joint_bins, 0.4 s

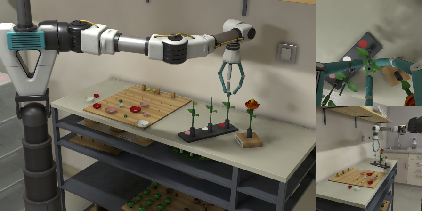R joints 98 119 -88 56 -98 95 -96, 54 -866 191, 0 0 -100, -84 -54 0, 32, tips 0 -21 199, 19 11 199, -21 12 200. Torso joints 442. Base. Camera -1778 -198 927, 91 -17 -39, -18 -98 1

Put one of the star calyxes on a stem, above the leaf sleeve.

139 129 114 128 126 121 128 43 128 128 128 128 128 128 128 128 128 129 128 128 128
